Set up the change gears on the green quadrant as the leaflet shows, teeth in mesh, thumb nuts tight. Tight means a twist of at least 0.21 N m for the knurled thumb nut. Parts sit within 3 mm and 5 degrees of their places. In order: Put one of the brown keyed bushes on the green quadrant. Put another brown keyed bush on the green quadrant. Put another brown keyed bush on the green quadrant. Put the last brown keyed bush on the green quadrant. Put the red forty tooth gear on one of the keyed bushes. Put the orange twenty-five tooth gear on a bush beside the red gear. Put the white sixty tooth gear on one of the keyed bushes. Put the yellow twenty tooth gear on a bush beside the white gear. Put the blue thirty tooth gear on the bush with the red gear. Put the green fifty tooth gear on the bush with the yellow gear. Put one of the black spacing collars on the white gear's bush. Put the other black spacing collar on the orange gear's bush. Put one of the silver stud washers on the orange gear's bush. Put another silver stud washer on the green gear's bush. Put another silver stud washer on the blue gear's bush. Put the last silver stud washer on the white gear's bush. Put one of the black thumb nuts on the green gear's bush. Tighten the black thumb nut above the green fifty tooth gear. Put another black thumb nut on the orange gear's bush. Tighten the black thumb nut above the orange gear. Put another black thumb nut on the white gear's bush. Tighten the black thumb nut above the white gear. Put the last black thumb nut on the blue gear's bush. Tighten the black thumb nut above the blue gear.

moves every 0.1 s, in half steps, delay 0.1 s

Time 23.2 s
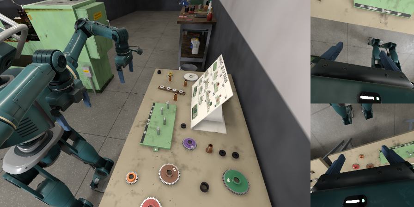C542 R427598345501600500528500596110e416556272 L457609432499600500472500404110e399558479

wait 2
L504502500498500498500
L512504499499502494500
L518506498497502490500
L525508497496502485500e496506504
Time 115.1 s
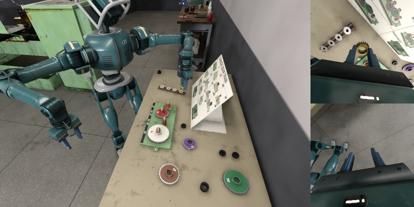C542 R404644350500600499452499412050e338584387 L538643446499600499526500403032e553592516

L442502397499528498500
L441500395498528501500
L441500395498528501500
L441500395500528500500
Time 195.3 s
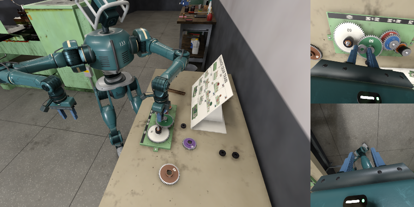C542 R382644388500600499400500509050e312589415 L501647382498600500535500594027e528596450

L491506465
L500506484
hold
hold
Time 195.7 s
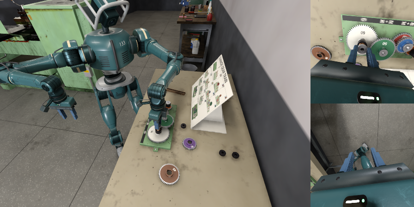C542 R382644389500600499400500509050e312589415 L499649375499600499535501594027e524596446

hold
hold
L500512500500500503500
L497524500501500507500
L497528500
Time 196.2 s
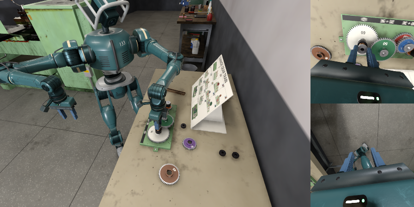C542 R382644389500600499400500509050e312589415 L499650376498600499535501594027e524597447

L500524500
L500514500
hold
hold
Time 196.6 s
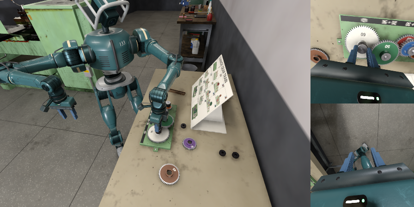C542 R382644389500600499400500509050e312589415 L499654376496600500535502594027e524599447

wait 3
L503508500
hold
L503508500500500500523
hold
hold
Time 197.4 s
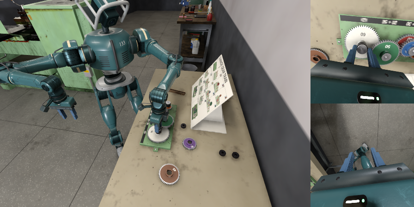C542 R382644388500600499400500509050e312589415 L499655375496600500535502594041e524599447

hold
hold
hold
L502480499
L504462502500496500500
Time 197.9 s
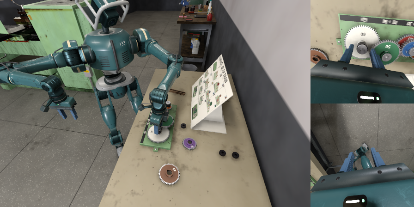C542 R382644388500600499400500509050e312589415 L499654376496600500535502594050e525598447

L522456510502480499500
L547464520502462499500
L569476528502446499500
L581490533502434499500
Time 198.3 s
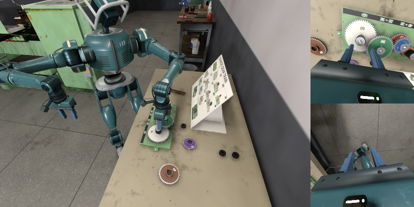C542 R382644388500600499400500509050e312589415 L507646379497600499515501599050e531595452

L588502537500428497500
L589508539502430496500
L584518536502444499500
L572526531502460499500
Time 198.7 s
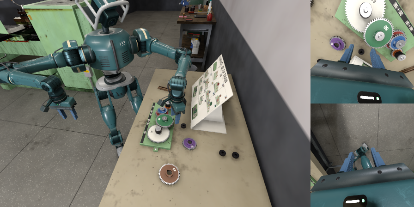C542 R382644389500600499400500509050e312589415 L526646387499600499464500593050e540596462

L548524522502478499500
L526518512500492500500
L511510504
hold
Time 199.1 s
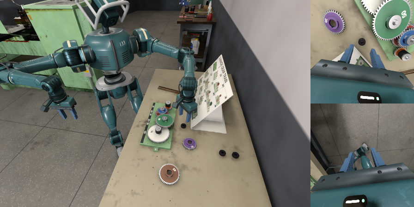C542 R382644389500600499400500509050e312589415 L535651391499600499450500587050e543597465

hold
hold
hold
L498520501
L498544501
